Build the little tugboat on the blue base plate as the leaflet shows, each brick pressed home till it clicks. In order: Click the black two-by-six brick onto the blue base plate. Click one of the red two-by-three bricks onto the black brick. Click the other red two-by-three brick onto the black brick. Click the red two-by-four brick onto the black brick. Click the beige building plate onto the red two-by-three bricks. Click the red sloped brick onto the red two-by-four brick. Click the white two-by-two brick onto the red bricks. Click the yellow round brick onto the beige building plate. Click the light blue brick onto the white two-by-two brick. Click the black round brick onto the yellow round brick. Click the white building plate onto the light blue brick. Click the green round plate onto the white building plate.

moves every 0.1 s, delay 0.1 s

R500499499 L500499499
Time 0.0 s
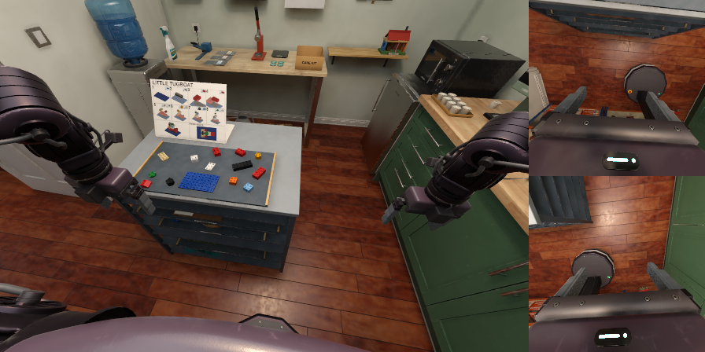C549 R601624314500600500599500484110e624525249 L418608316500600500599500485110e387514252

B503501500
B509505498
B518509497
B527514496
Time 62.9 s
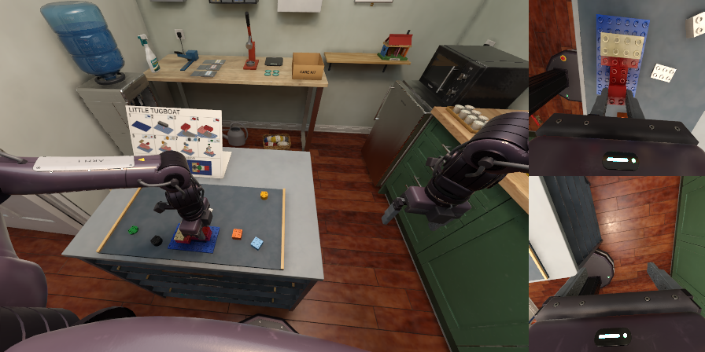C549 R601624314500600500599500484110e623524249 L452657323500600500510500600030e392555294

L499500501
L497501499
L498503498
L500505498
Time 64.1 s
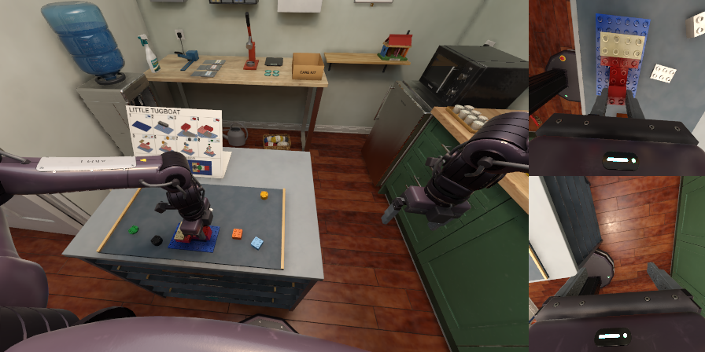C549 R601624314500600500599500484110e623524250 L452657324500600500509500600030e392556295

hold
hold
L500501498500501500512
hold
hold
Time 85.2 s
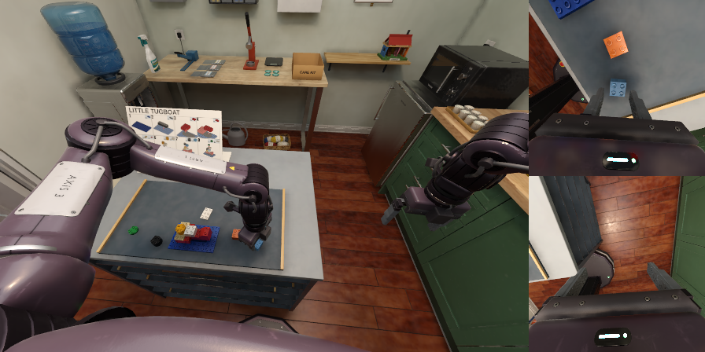C549 R600624314500600500599500484110e623525249 L496662318499600500554500584046e430561318

hold
hold
L498499500
L497499500
hold
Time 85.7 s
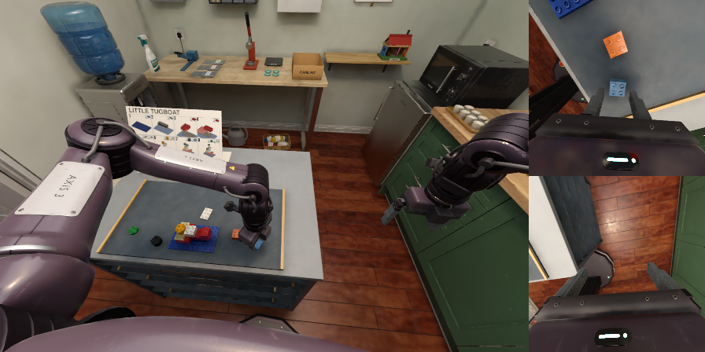C549 R600624314500600500599500484110e623525249 L496662318500600500554500584046e430561318

hold
hold
L499509499
L499518500
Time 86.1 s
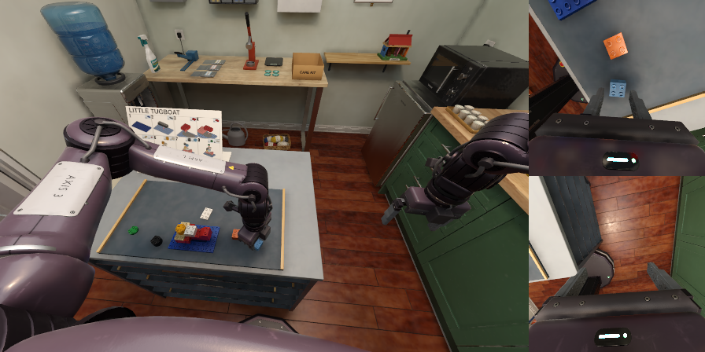C549 R600624314500600500599500484110e623525249 L496662318500600500554500584046e430561318

L498516500
L499509500
L499504499
hold
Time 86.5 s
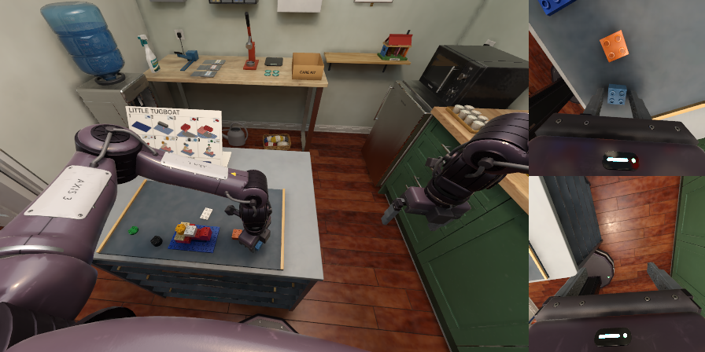C549 R600624314500600500599500484110e623525249 L496669318499600500554501584046e431564317

hold
L499499499500500499460
L499499500500500499460
L499500500500500500460
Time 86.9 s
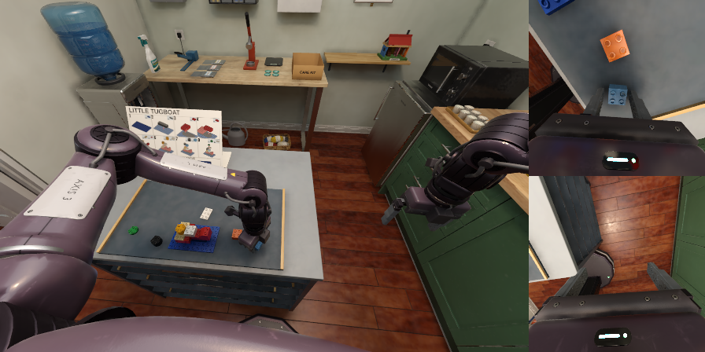C549 R600624314500600500599500484110e623525249 L496669318500600500554500584046e431564317

L499500499500500500460
L499499498500500500469
hold
L499498500
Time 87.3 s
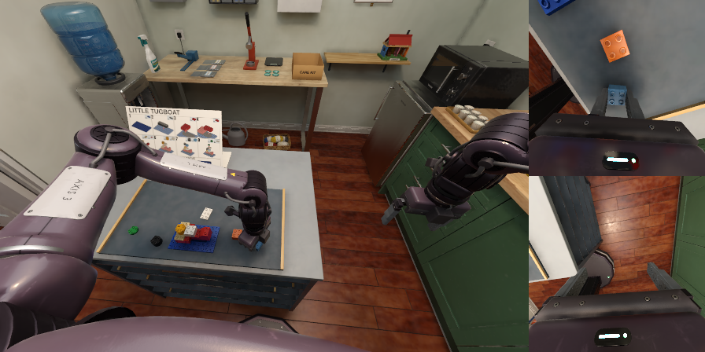C549 R600624314500600500599500484110e623525249 L496669318500600500554500584030e431564317

L499491500500498500500
L496483500500495500500
L487476500500492500500
L477471501500490500500
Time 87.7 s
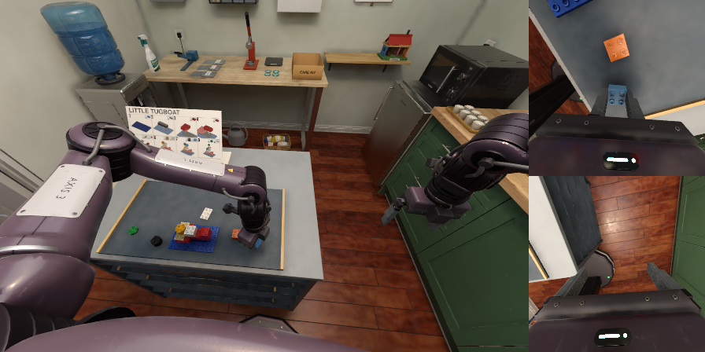C549 R600625314500600500599500484110e623525249 L495663318500600500549500587030e429562317

L465471503500490500500
L455475504500490500500
L450480505500490500500
L448484505500491500500
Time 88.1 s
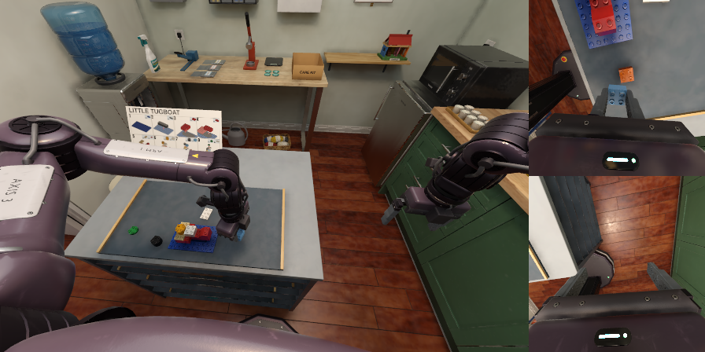C549 R600624314500600500599500484110e623525249 L478652320500600500535500594030e413556311

L447488505500491500500
L447492505500490501500
L451495505500490501500
L456498504500490500500
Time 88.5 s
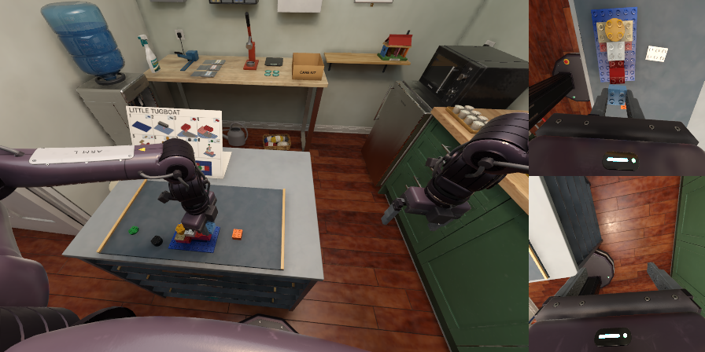C549 R601624314500600500599500484110e624525249 L455647323500600500521500598030e394554296

L465502503500492500500
L475504502500494501500
L486503501
L495502500500499500500
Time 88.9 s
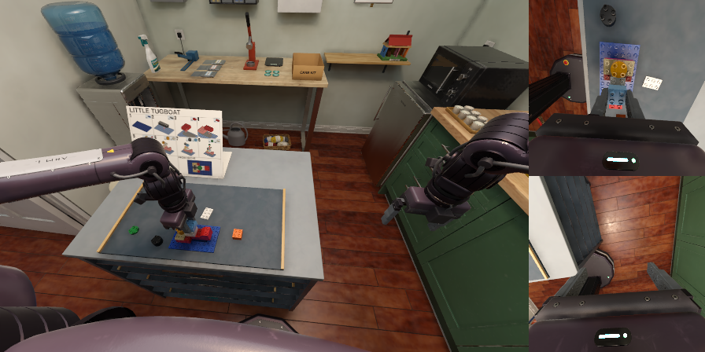C549 R601624314500600500599500484110e624525249 L442648325500600500510500600030e385555285

hold
L500499499
hold
hold
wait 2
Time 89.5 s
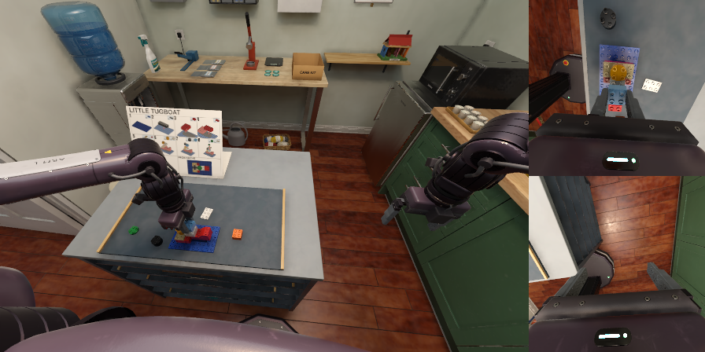C549 R601624314500600500599500484110e624525249 L441648325500600500509500600030e384556284

L501500499
hold
L501499499
hold
hold
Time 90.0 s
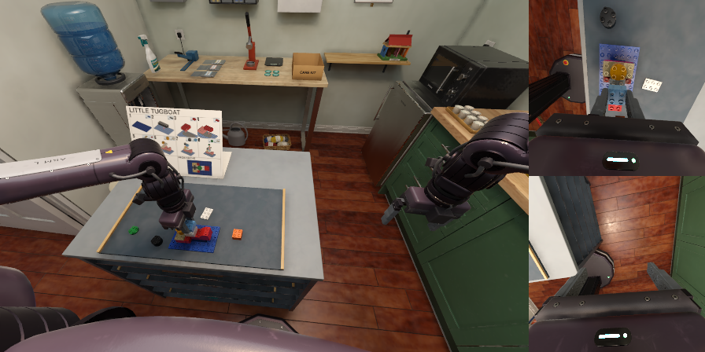C549 R601624314500600500599500484110e624525249 L441648325500600500509500600030e384556284

hold
L499503499
L498507499e503499503
L498507499e503498504
L498504499
